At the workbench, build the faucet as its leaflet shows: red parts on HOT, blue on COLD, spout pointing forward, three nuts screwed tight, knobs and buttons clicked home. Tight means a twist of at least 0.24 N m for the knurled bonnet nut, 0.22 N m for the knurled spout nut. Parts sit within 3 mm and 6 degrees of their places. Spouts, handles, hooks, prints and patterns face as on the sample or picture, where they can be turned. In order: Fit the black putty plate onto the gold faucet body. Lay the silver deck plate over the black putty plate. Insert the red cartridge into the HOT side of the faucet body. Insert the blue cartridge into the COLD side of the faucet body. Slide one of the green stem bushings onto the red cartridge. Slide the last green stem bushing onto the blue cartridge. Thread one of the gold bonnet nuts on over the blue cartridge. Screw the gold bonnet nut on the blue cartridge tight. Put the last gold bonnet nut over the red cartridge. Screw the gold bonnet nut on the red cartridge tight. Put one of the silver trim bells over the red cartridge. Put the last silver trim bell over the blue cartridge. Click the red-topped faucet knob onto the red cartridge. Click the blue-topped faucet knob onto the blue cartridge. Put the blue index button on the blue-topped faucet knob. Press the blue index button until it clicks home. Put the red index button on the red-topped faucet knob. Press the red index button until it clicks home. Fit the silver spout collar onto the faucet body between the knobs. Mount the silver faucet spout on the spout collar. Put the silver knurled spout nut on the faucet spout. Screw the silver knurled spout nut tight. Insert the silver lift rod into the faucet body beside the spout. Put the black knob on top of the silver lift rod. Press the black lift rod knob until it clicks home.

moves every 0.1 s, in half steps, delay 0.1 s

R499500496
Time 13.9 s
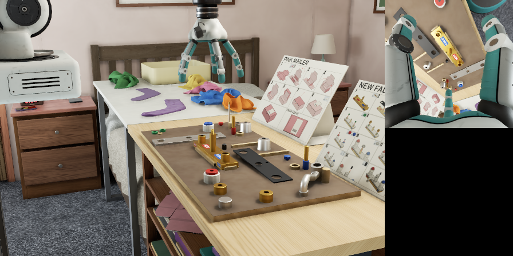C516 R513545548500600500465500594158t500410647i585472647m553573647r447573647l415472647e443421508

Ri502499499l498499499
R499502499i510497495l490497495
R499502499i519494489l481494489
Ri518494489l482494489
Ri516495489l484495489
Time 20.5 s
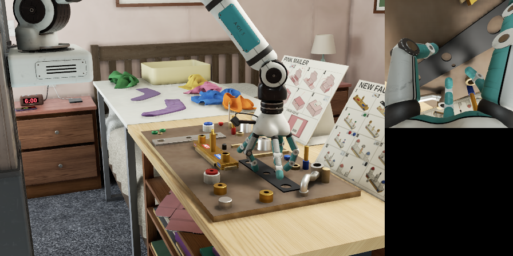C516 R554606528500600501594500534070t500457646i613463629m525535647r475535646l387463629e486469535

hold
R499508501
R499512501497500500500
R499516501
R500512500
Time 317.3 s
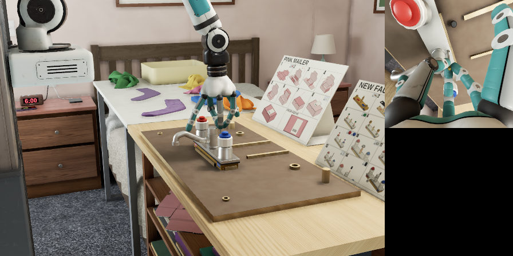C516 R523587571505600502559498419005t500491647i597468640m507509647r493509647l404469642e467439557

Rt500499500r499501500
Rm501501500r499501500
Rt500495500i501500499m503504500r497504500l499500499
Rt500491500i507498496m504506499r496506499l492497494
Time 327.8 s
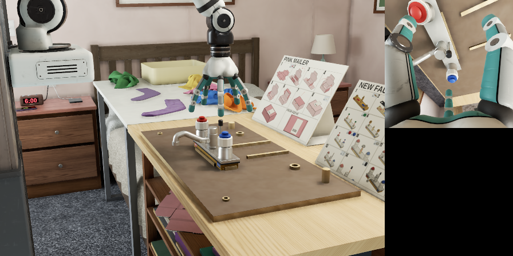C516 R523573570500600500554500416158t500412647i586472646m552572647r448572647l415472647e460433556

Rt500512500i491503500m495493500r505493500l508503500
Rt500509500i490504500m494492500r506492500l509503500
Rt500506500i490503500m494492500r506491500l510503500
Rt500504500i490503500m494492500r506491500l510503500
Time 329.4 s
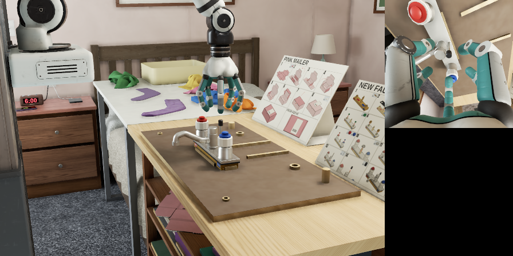C516 R523573570500600500554500416068t500451647i535489647m524533647r479530647l462488647e460433556

Rt500511500i489504500m493490500r507490500l512504500
Rt500511500i489504500m493490500r507491500l512504500
Rt500511500i496501500m493491500r503497500l510503500
Rt500512500i496501500m496495500r503496500l505502500
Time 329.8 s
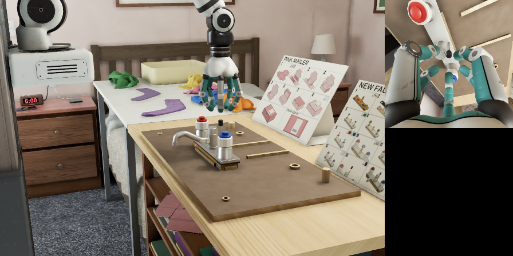C516 R523573570500600500554500416042t500465647i523493647m516522647r486520647l476492647e460433556

Rt500512500i497501500m497496500l503501500
Rt500502499i497501499m498497498r502497499l504501498
Rt500509495i484505492m490486492r509487492l516505492
Rt500502500i499500500m500499500r500499500l501500500
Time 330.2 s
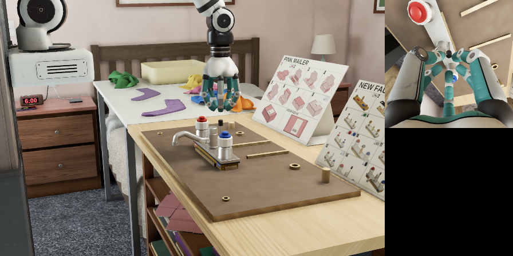C516 R523573570500600500554500416027t500474645i519494645m511516645r489515645l482494645e460433556

Rr498502502
Rt500500503
Rt500503499i496501498m498497498r502497498l503501498
Rt500502500i502500500m501501500r499501500l498500500
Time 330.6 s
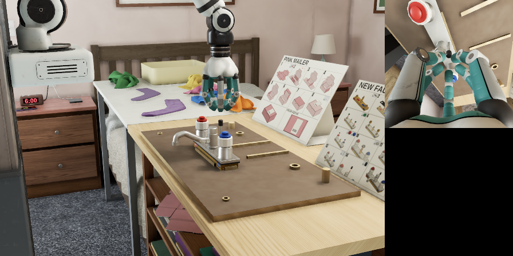C516 R523573570500600500554500416026t500477646i519494646m512516646r488516646l481494646e460433556

R499506499
R499520499i504499502l496499502
R499532499m501502501r499502501l498499501
R499530499
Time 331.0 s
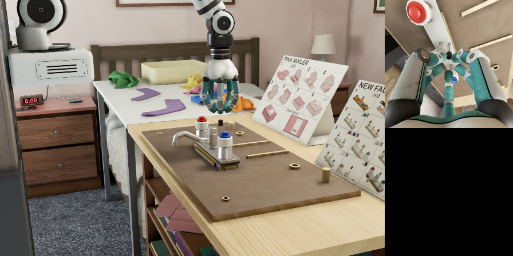C516 R523577570500600500554500416027t500478646i521494646m513517646r487517646l479494646e462434556

R499520499
hold
hold
R500510497
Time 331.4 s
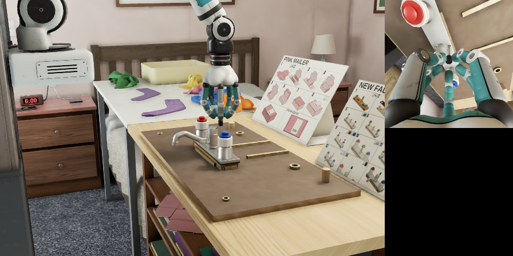C516 R523579570500600500554500416027t500478646i521493647m513517646r487517647l479493647e464436557

R500522497
R499528499
R497524497
R497514497
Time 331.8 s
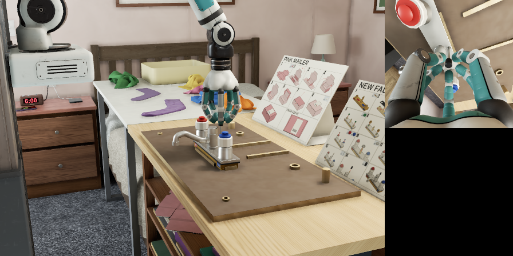C516 R523584570500600500554500416027t500478646i521493647m513517646r487517647l479493647e466438557

hold
R499502499
hold
Rt500501500i498500500m499499500r501499500l501500500
Rt500505500i495501500m497496500r503496500l505501500
hold
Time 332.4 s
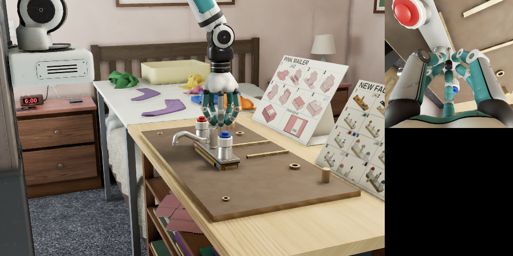C516 R523584570500600500554500416025t500480646i520494647m512517647r488517647l480493647e467439557

Rt500505500i495502500m497496500r503496500l505502500
Rt500505500i495502500m497496500r503496500l505502500
Rt500505500i495502500m497496500r503496500l505502500
Rt500505500i494502500m497496500r503495500l505502500
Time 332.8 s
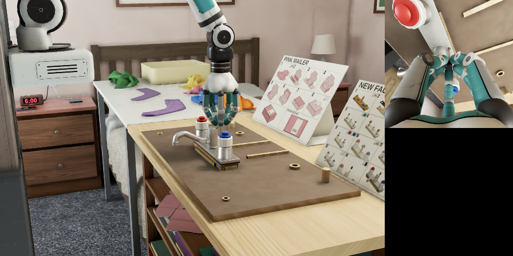C516 R523584570500600500554500416013t500486647i514495647m509512647r491512647l486495647e467439557

Rt500500499i494502500r501499500l506502500
Rt500502498i496501497m497496497r503496497l504501497
Rt500505497i493502495m495494495r505493495l507502495
hold
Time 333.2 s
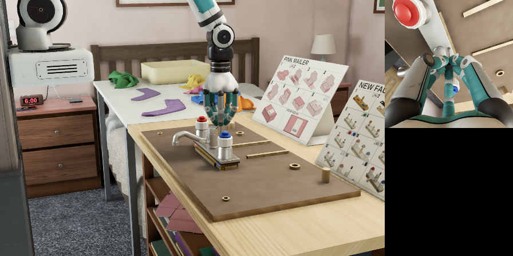C516 R523584570500600500554500416011t500486646i513496647m508511647r492511647l487496647e467439557

Rm496495497r504495496
Rt500504498
hold
hold
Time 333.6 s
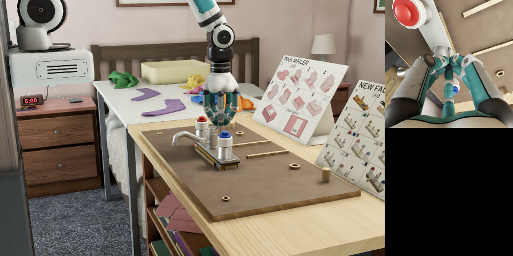C516 R523584570500600500554500416011t500487646i512496647m508511647r492511646l487496647e467439557

R499506499t500511494i484506490m490487490r510487491l516505490
R499510499t500521486i471510477m483476478r518476478l528509478
R497512497t500528479i462512464m477468465r524468465l538512465
R497514497
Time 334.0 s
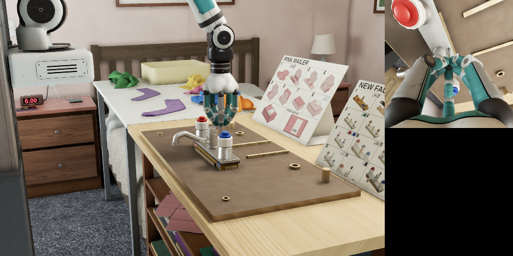C516 R523585570500600500554500416008t500489645i511496646m508510646r492510646l488497646e467439557

R496518499
R496522499i464512466l537510466
R496524499t500527479i464512465l537511466
R494526497
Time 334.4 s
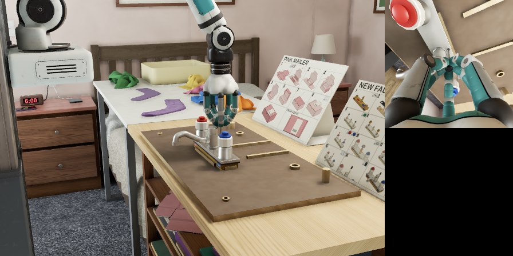C516 R524585570501600500554500416007t500489645i510496645m508509645r493510645l489497645e468440558

R494526497501500501500
hold
hold
R494528497
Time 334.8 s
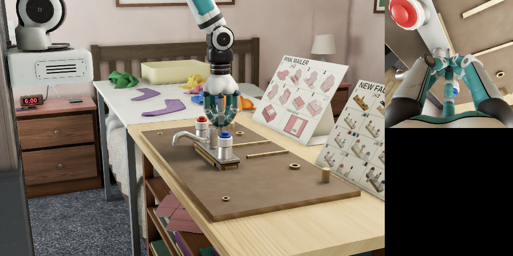C516 R524586570501600501554500416007t500489645i510496645m508509645r493510645l488498645e468440557

R494530497
R494532497
R492534497
R492534497
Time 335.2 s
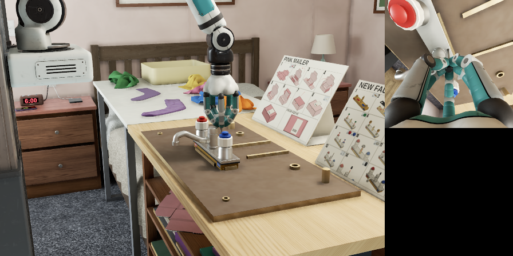C516 R524586570501600501554500416007t500490645i510496645m509508645r493511645l488499645e468440557

hold
hold
R494528497t500522485i470511475m478475475r519472474l532507475
R494524497t500516490i476509482m482481482r514477482l525504483
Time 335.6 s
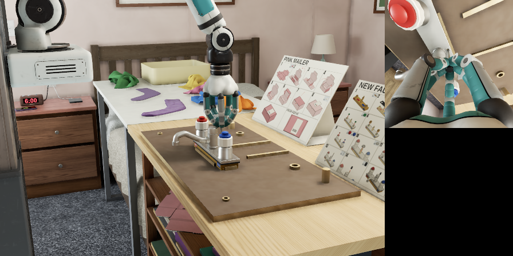C516 R524586570501600500554500416007t500490645i510495645m510507645r495511645l489500645e468440557

R494518497t500512493i482508488m486486488r510482488l519502489
R496510499t500509495i486507491m488489491r508485491l515501492
R497506497t500508496i488506493m489491493r506488493l513501494
R497504497t500507497i489505494m490493494r505489494l511501495
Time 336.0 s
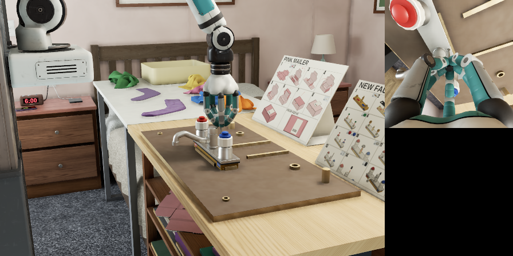C516 R524585570500600500554500416009t500488646i511495646m510508646r494511646l488499646e468440557

R497504497t500506497i490505495m492494495r505491495l510501495
Rt500506497i491504495m493494495r505492495l509501495
Rt500505497i492504495m494494496r504493496l508501495
Rr504494496l508502496
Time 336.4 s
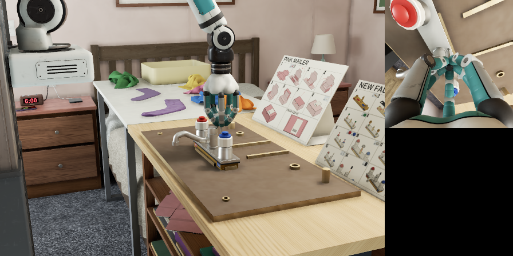C516 R524585570500600500554500416010t500487646i512495646m510510646r493511646l488498646e467439557

Rm495494496l507502496
R494506497t500504498i493503496r504494497l506502497
R492506497r504494497
Rm496494496r504495497
hold
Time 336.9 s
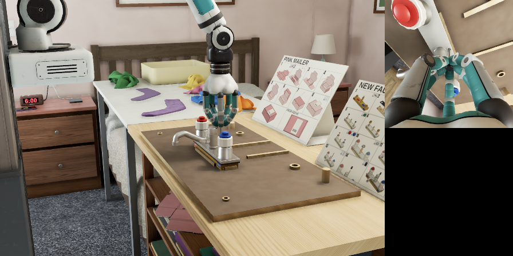C516 R523585570500600500554500416010t500487646i512495646m510509646r493511646l487498646e467439557

Ri493502497
hold
Rm496495497
R500506497i493502496
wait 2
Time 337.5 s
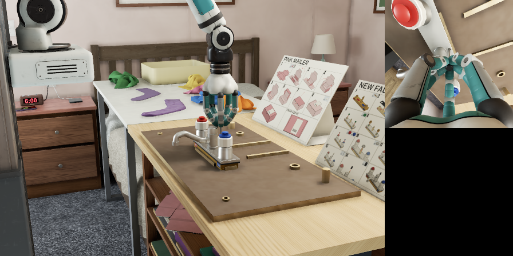C516 R523585570500600501554500416010t500487646i512494646m511509646r493511646l487498646e467439557

hold
R499502499
hold
R499502499
hold
Rt500503499i493501497m496495497r504496497l505502497
Rt500501500i497501499m498498499r502498499l502501499
Rt500500499i500501500m500501500r499500500l499500500
Rt500500499i501500500
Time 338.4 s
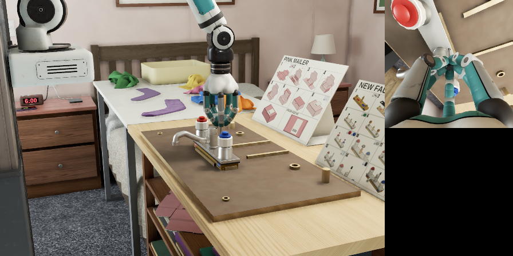C516 R523585570500600500554500416014t500486646i514494647m511511647r492513647l486498647e467439557

Rt500499500m500501500r499501500l499500500
Rt500499500i501499499m501501499
Rt500498500i502499499r499502499l498499499
Rt500493500i506498500m503505500r497505500l494498500
Rt500491500i509498500m504508500r494507500l491496500
Rt500489501i511498501m505511501r493509501l489495501
Rt500489500i511498500m505511500r492509500l489494500
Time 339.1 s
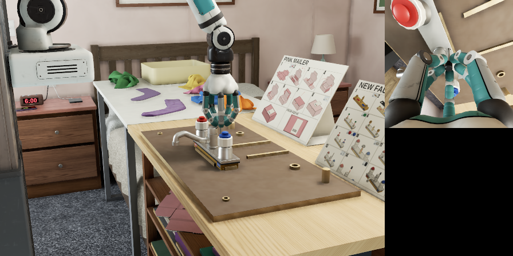C516 R523585570500600500554500416026t500479646i520492646m514516646r489517646l480496646e467439557

Rt500488500i512497500m506511500r492509500l489495500
Rt500488500i512497500m506510500r492509500l488495500
Rt500488500i512496500m507510500r492510500l488496500
Rt500491500i510497500m506508500r494508500l490496500
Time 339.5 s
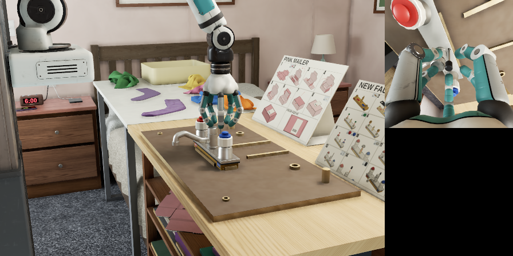C516 R523585570500600500554500416054t500464646i533489647m521528646r480528647l467490646e467439557

hold
Ri503499500r498503500
hold
hold
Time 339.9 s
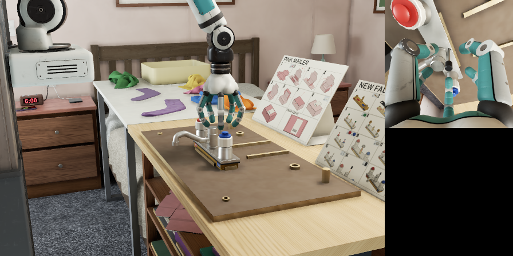C516 R523585570500600500554500416070t500457646i541487647m525534646r475535647l459487646e467439557

R499496499
R497488497
R497470497
R497452497
R492436497
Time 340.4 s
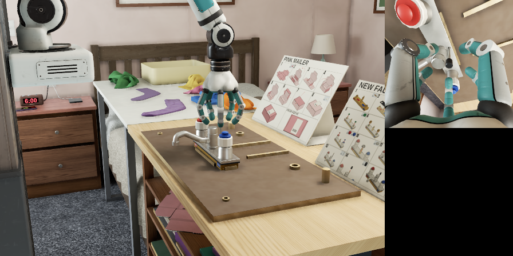C516 R523581570500600500554500416070t500457646i541487647m526535646r475535647l459486646e463435556

R483430494
R475434491
R470442493
R473456493
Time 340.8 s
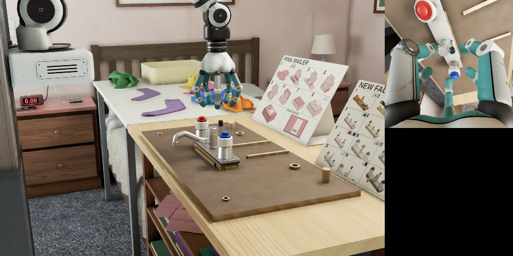C516 R519566569500600501554500416070t500457646i541487647m526535646r475535647l459486646e452427554

R480472494
R490488496
R494498497
hold
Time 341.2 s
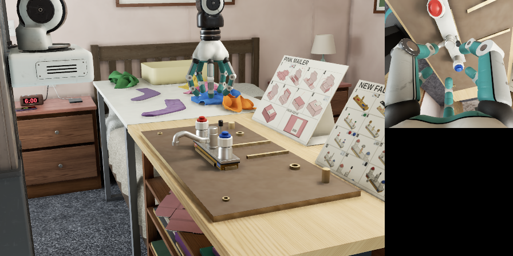C516 R516561568500600500554500416070t500457646i541487647m526535646r475535647l459486646e448424553

hold
hold
hold
hold
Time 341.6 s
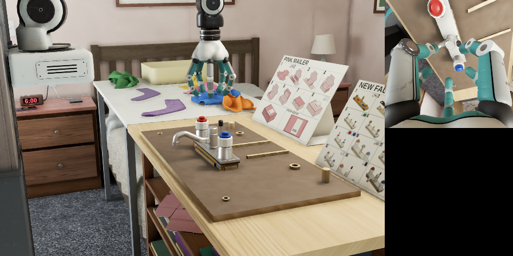C516 R516561568500600500554500416070t500457646i541487647m526535646r475535647l459486646e448424553

hold
hold
hold
hold
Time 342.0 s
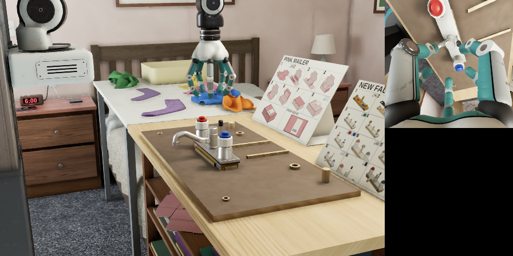C516 R516561568500600500554500416070t500457646i541487647m526535646r475535647l459486646e448424553

done
